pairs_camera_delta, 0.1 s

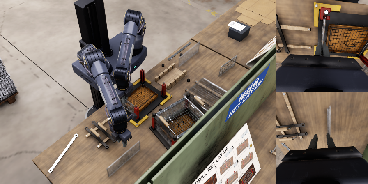R -81 255 1506, 4 66 75, 70 51 -49, 30. L -78 53 1736, 4 67 74, 70 -55 46, 4. Base. Camera 1430, -4 -66 -75

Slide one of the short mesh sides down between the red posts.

R: position x=+0 y=+0 z=+0 | L: position x=+1 y=+2 z=+3 rotation rx=+0.1 ry=+0.0 rz=+0.1 grip=+18 | base forward=+0 left=+0 turn_left=+0.0
